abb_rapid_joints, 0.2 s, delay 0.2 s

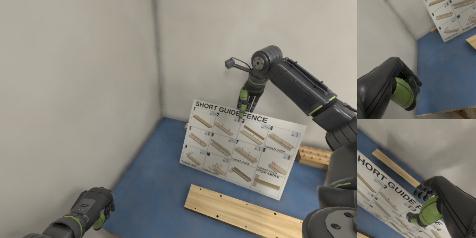R joints 58 71 -38 85 68 -99 50, 456 -497 1056, -25 31 -92, 66 -64 -39, 45, tips 15 17 125, 21 77 125, 4 77 126, -12 77 122, -28 79 109. L joints 5 13 -27 135 15 -80 4, 380 36 938, 21 -16 -97, -79 55 -26, 0, tips 21 -44 80, 17 -48 124, 6 -44 75, -10 -40 67, -22 -38 60. Torso joints 469. Base. Camera 98 -42 1449, 69 -35 -63, -45 -89 0
T_ROB_R: MoveAbsJ [58.1,71.0,-37.9,85.3,67.9,-99.4,50.3], vmax, fine, tool0;
T_ROB_R: g_MoveTo 44.7;
T_ROB_R: Set_thumb [15.3,17.1,124.7];
T_ROB_R: Set_index [20.9,76.6,125.2];
T_ROB_R: Set_middle [4.4,77.0,125.7];
T_ROB_R: Set_ring [-12.3,77.3,122.0];
T_ROB_R: Set_little [-27.5,79.3,109.1];
T_ROB_L: MoveAbsJ [4.6,12.7,-27.3,135.3,15.2,-80.0,3.8], vmax, fine, tool0;
T_ROB_L: g_MoveTo 0.0;
T_ROB_L: Set_thumb [21.2,-43.7,80.4];
T_ROB_L: Set_index [17.3,-47.6,124.5];
T_ROB_L: Set_middle [6.3,-43.9,74.5];
T_ROB_L: Set_ring [-9.7,-40.0,66.6];
T_ROB_L: Set_little [-21.9,-38.3,60.0];
Set_torso [468.7];
Set_base [0.0,0.0,0.0];

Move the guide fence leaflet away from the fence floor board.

T_ROB_R: MoveAbsJ [56.7,71.5,-37.9,86.3,68.3,-98.4,51.1], vmax, fine, tool0;
T_ROB_R: g_MoveTo 38.7;
T_ROB_R: Set_thumb [15.3,23.1,124.7];
T_ROB_R: Set_index [20.9,71.6,125.2];
T_ROB_R: Set_middle [4.4,71.0,125.7];
T_ROB_R: Set_ring [-12.3,71.3,122.0];
T_ROB_R: Set_little [-27.5,74.3,109.1];
T_ROB_L: Set_thumb [21.2,-43.7,80.3];
T_ROB_L: Set_index [17.2,-48.4,124.7];
T_ROB_L: Set_middle [6.6,-43.6,75.1];
T_ROB_L: Set_ring [-9.6,-39.7,66.7];
T_ROB_L: Set_little [-22.4,-38.1,60.3];
Set_base [-0.2,0.0,0.0];
